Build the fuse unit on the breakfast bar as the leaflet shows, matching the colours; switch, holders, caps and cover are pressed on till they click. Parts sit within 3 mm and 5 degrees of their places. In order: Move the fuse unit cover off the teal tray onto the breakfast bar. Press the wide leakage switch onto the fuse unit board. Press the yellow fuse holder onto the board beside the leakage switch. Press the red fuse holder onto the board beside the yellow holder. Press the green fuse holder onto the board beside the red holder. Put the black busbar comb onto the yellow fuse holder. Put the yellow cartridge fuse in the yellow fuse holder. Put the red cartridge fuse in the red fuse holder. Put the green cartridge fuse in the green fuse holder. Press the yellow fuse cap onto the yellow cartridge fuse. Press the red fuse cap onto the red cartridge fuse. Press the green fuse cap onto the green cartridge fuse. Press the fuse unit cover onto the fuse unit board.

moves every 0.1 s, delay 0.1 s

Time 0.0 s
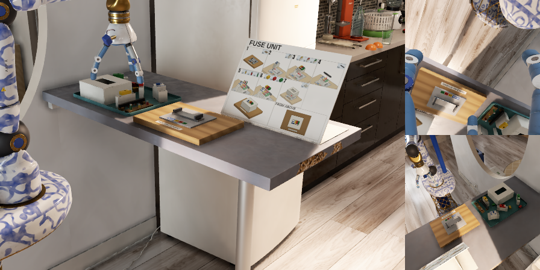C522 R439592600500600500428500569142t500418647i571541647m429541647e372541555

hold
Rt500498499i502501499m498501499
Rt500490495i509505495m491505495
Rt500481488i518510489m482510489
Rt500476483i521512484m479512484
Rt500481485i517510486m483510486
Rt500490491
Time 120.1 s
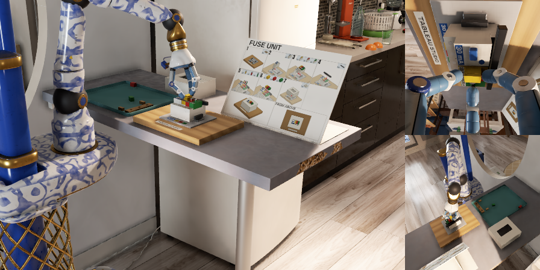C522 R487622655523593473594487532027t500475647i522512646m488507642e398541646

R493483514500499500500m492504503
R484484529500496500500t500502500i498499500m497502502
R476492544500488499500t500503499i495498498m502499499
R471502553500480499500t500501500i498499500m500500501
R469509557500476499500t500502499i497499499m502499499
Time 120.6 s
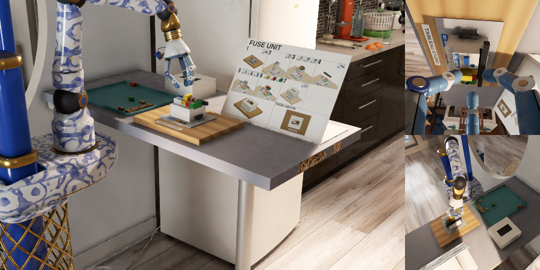C522 R481616666526593475591486540032t500475646i521512646m479512646e395541642

R468511558500475499500t500505499i493496498m506496498
R468512558501474499500t500500501i499500500m501500500
R468512557501473499500t500503499i496497498m505497499
R468512557501473500500t500497501i505503502m496502502
R469512558502474500500
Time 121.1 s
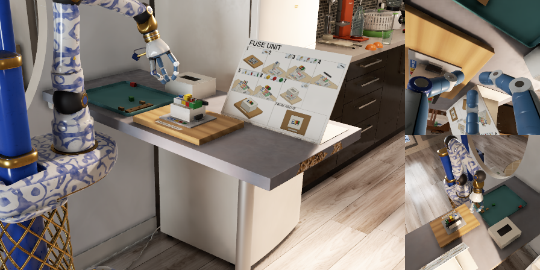C522 R463622700538592490560484579023t500479646i516509645m484509645e392541644

R469512558502474500500
R469512557502474499500
R469511557502473499500
R469511557502473500500
R469512558502474500500e493505529
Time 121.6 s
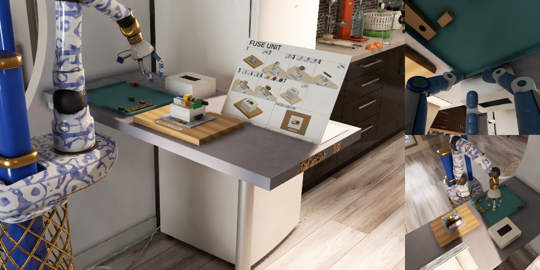C522 R448627728539592508522482596031t500476646i521512647m480511646e392542652

R470512558502474500500
R469511558502473499500
R471511557503474500500
R473510553503479500500
R477509546502484500500
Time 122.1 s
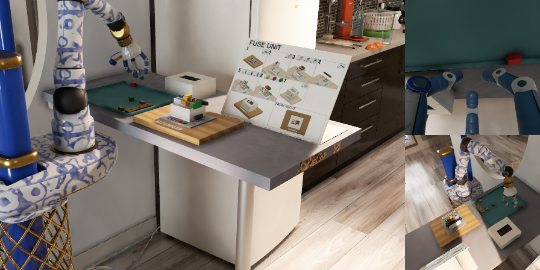C522 R431634758531591527476481595032t500476646i521512647m480511646e389546669

R484507533501491500500
R491504521501496500500
R496502510
hold
hold
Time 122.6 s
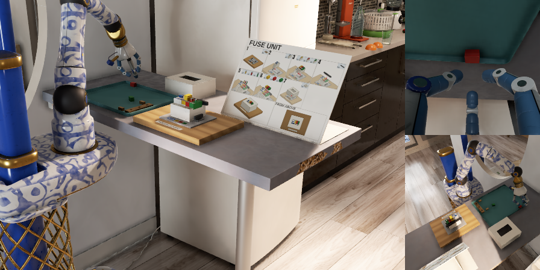C522 R423637774527591532461480590032t500476646i521512647m480511646e388550679

hold
R500505499
R499511498500499500500
R499517498
R500519498t500502500i497498500m502499500
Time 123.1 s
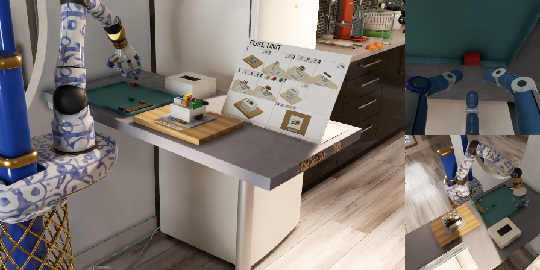C522 R423639774527591532461479590032t500476646i521512647m480511646e388550680

R500516499t500505500i496497500m504498500
R500510500i496497500
Rt500501499i498499499m502499499
Rt500504498i493495496m506497497
Rt500508496i488492493m510495494
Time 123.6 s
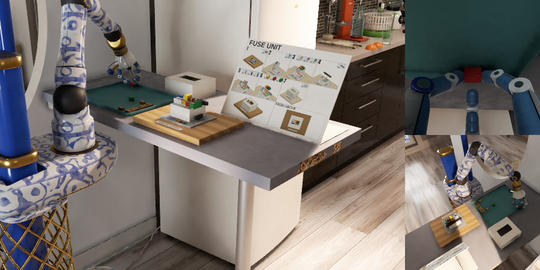C522 R423646774527591533461479590025t500479646i518511647m483509646e388552682

Rt500510496i488491493m511494494
Rt500511495
Ri492489496m504498499
Rt500510496i493488496
R500495500
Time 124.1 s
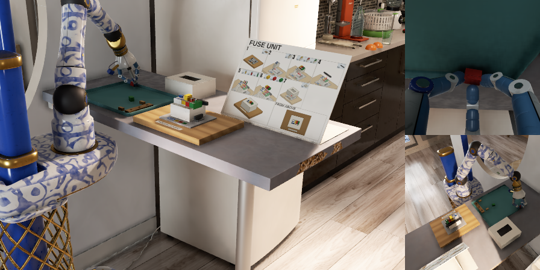C522 R423646773526591533461479590014t500480645i513512645m494504640e388552682

R501489499
R504481492i493487494
R509476483500502500500
R518475468500508500500
R526479454500514500500
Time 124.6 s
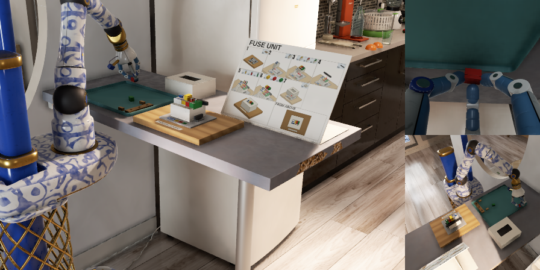C522 R424639770527591533462479590014t500480646i514512646m495503641e389549677

R530484446500520501500i493486494
R531487444499523501500
R531489444499525500500
R531489444499526500500
R531489443499525500500i494486494
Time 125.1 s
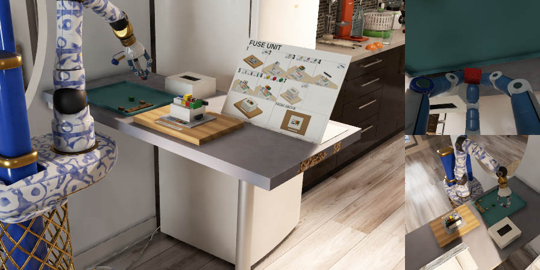C522 R440630743536591522495478597014t500480646i514511646m495503641e391542657

R532490444499525500500
R532490444499526500500
R532489444498526500500
R532489443498525500500
R532489444499525500500
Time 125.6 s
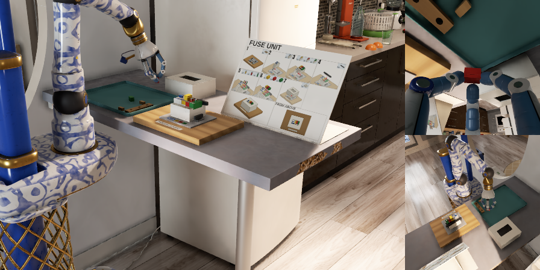C522 R458623710541591502542479588014t500480646i516510646m495503641e392541640

R533489444499526500500
R533489444499526500500
R532489444499526500500e503501495
R532488444499525500500
R533489444498525500500
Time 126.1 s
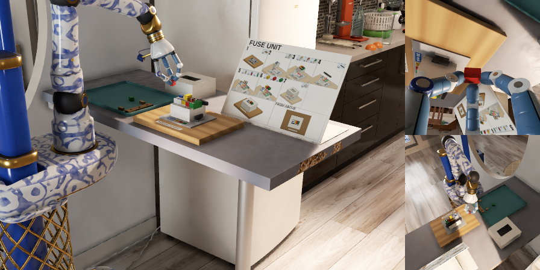C522 R473618682538591486574479564014t500480646i516510646m495503641e392541636

R533490444498524499500
R530494449499519499500
R525497456499512499500
R516504472499506499500
R507510488
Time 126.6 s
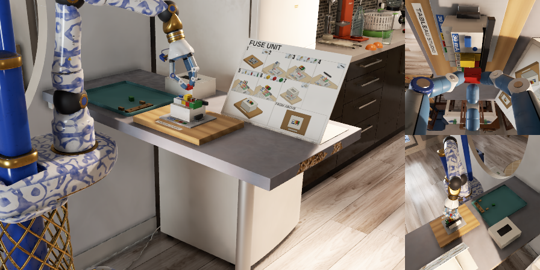C522 R489614655530591473592480534014t500480646i516510646m495503641e395541641

R502508497
hold
hold
hold
R500502501500500501500
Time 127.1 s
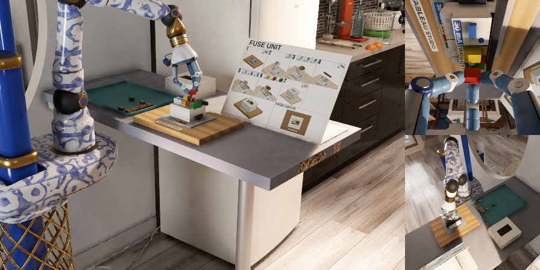C522 R490617652530591472592480533014t500480646i516510646m495503641e396541643

R500504500500500502500
R500505500500500503500t499510496i493486494
R500505500
R500504500501500502500
R500503500
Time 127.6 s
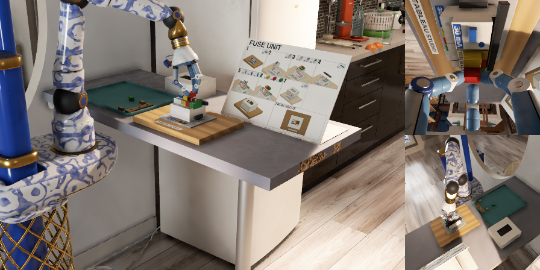C522 R490620652527592472593483533015t500479646i517509646m495503641e398542646

R500503500
R499504500
R499504500
R500503500
R500503500
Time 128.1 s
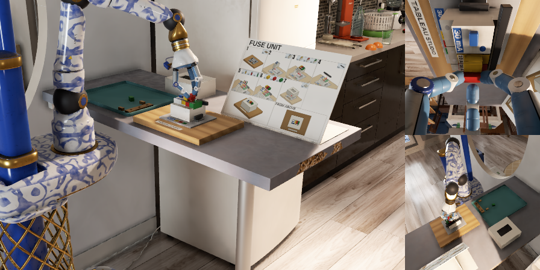C522 R490622652526592472593483533015t500479646i517509646m495503641e398542646

R500503500
hold
hold
hold
R500502500
R500505500
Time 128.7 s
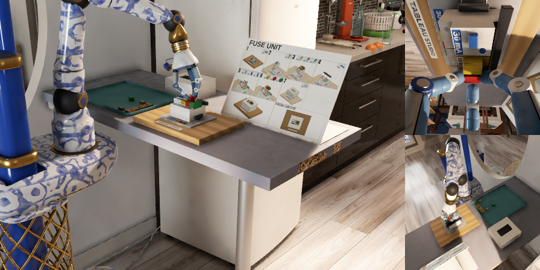C522 R490622652527592472593483533015t500479646i517509646m495503641e398542647

R501506499
R501506499
R501506499
R500506499
hold
hold
